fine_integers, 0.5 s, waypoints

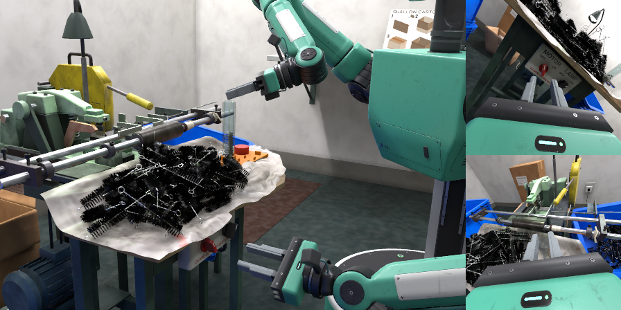R 555 -175 856, 84 -42 -35, -45 -89 -1, 20. L 657 185 598, 63 -78 1, -67 -53 51, 30. Base. Camera 993 926 1030, -36 -89 -27, -93 37 2
55469,-17458,85585,23282,-5557,16118,2041,65736,18466,59825,17018,-3058,13117,3004,0,0,0

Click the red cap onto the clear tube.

51477,-18018,85085,24254,-5714,14872,2041,65771,18493,59842,16987,-3113,13120,3004,6,-11,1
